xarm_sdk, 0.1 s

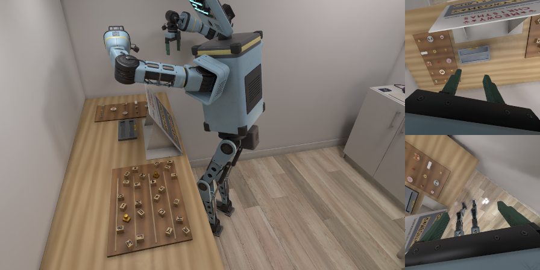R 480 -185 357, 0 0 -100, 0 -100 0, 110. L 479 288 345, 0 1 -100, -37 93 1, 50. Base. Camera -521 1237 849, 39 -73 -56, -87 -49 2
right.set_servo_cartesian([480.4, -184.7, 357.3, -179.9, -0.1, 0.1])
right.set_gripper_position(850)
left.set_servo_cartesian([479.3, 288.1, 344.8, 179.7, 0.2, -158.1])
left.set_gripper_position(387)
base.move(0.0, 0.0, 0.0)

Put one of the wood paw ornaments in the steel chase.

right.set_servo_cartesian([480.4, -184.6, 356.7, -179.9, 0.0, 0.1])
left.set_servo_cartesian([444.1, 334.8, 334.8, 179.8, -0.2, -138.6])
left.set_gripper_position(282)
base.move(-0.1, 0.0, 0.0)
